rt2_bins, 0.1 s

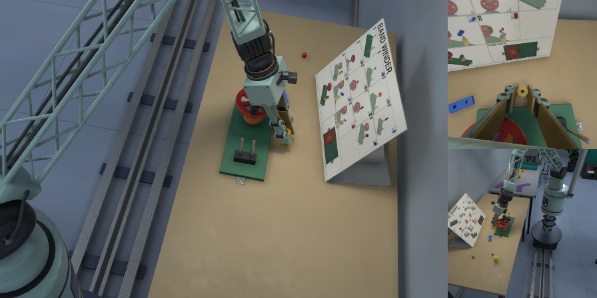R 819 217 52, 31 -28 -91, -67 -74 0, 27. Base. Camera 199 -626 1331, 27 53 -80, 93 -36 7

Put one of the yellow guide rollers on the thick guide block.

0 128 128 128 128 128 128 254 128 128 128
